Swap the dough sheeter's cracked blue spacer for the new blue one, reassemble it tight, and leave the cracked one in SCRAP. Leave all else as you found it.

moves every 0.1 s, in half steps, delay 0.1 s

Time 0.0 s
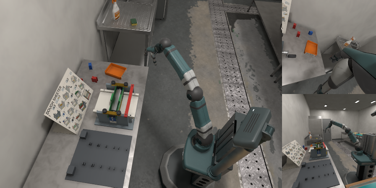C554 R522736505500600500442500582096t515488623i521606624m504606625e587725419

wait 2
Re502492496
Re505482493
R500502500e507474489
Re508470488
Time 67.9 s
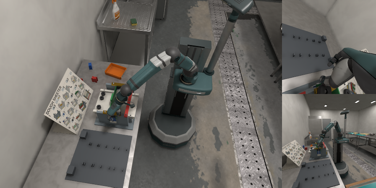C554 R462777405499600501417500444022t518524624i515578625m507544574e553691468

R495500555500508500500t496491501
R463500542501510498500t493492500
R446500513t492497500
R448500479t493502499
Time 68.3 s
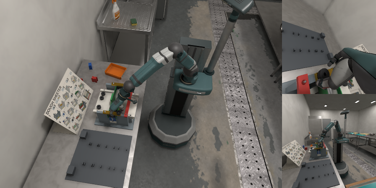C554 R464776413499600501415500447034t521512625i515578625m507544574e555688472

R474500455499496502500t496506500
R508498444499492502500t501509500
R536498459499492502500t507509501
R557500486500494500500t513503501
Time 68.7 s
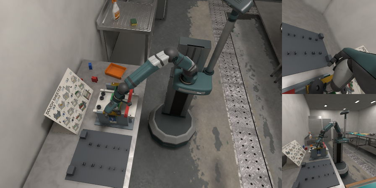C554 R456777409499600502415500447035t504511623i515578625m507544574e551693468

R553504524500500500500t513495502
R528504554500506500500t508489501
R490502559500510500500t503490501
R460500543500510500500t497491500
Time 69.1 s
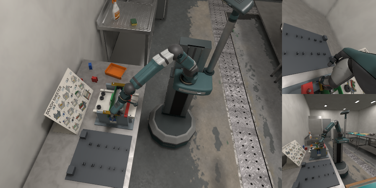C554 R466776407499600502417500444023t519523624i515578625m507544574e556688471

R448500513t494496500
R447500480t493503500
R472500454500496500500t495510500
R504498443500492500500t500514500
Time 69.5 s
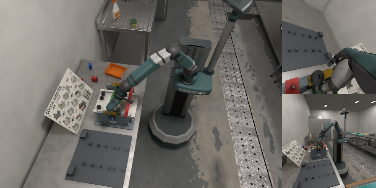C554 R458776413499600502414500448043t514503624i515578625m507544574e552691471

R535498457499492502500t508514501
R557502486500494500500t515507502
R553504524500500500500t514497502
R528502554498506499500t509492501
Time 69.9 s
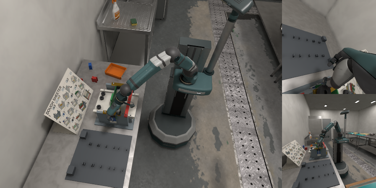C554 R460776404499600502417500443020t508526623i515578625m507544574e553691468

R490500559498510499500t504493501
R460500543500510500500t499493500
R445500514500506500500t495496500
R445502481t494503500
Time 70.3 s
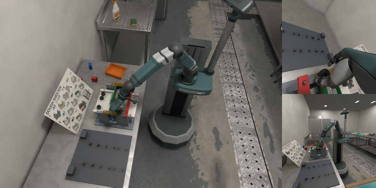C554 R463776414499600502415500447035t526511625i515578625m507544574e555688472

R467502456499496502500t493512500
R503500440499492502500t499518500
R534500454499492502500t507519500
R556502484500496500500t516511501
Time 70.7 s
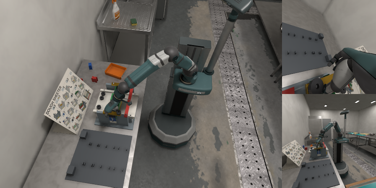C554 R457776408499600502416500446034t500512622i515578625m507544574e551692469

R551504523t514499502
R525502555498506499500t509493502
R489500559498510499500t504493501
R459500545500510500500t498492501
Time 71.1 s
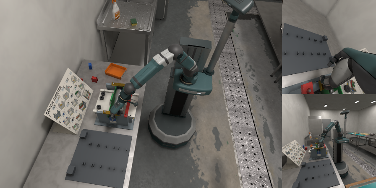C554 R466776409499600501417500444021t522525624i515578625m507544574e557687471

R444500516500506500500t494494501
R442502482t492502500
R466502454500496500500t492512500
R503502440499492502500t497518500
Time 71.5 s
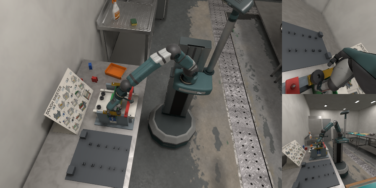C554 R459776414500600502414501449043t521503625i515578625m507544574e552691471

R537500453499492502500t506518500
R558502483500494500500t514510501
R551504523500500500500t512498501
R523502555499506502500t507494501
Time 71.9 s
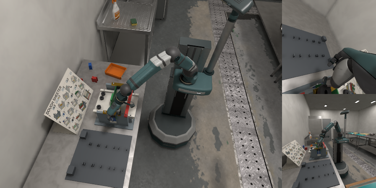C554 R463776404499600502418501443019t513527623i515578625m507544574e554690468

R488500556500510500500t503493501
R459500541500510500500t497494500
R445502510500506500500t494499500
R446502478t494505499
